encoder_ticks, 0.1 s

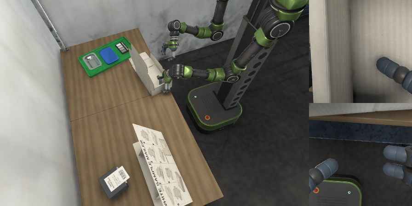R joints 9 -9 125 44 -100 76, 470 -193 60, 45 2 -89, 16 -99 5, 53, tips 0 -36 133, 12 35 134, -12 35 134. L joints -18 10 95 28 -72 100, 596 32 7, 42 8 -90, 4 -100 -7, 39, tips 0 27 128, 12 -29 131, -12 -28 131. Torso joints 632. Base. Camera 857 775 1114, -13 -50 -86, -94 34 -5
2149,1945,3466,2547,906,2911,53,0,-36,133,12,35,134,-12,35,134,1842,2157,3133,2361,1226,3182,39,0,27,128,12,-29,131,-12,-28,131,632,0,0,2048

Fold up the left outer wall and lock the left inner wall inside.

2155,1946,3456,2546,906,2901,53,0,-36,133,12,35,134,-12,35,134,1837,2159,3117,2350,1231,3181,39,0,32,132,12,-21,129,-12,-28,130,632,0,0,2048
